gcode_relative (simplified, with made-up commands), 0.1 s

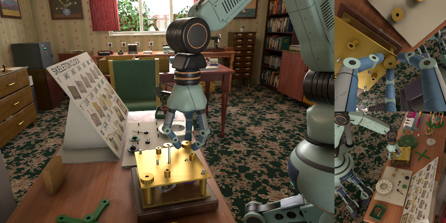R 333 302 93, 0 1 -100, -79 -62 0, 30, tips 0 -23 146, 20 12 146, -20 11 147. Base. Camera 200 816 360, 32 -89 -33, -94 -33 -2

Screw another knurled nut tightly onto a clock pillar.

G91 G1 X0.0 Y0.0 Z0.0 A0.0 B0.0 C-0.9 S20.3
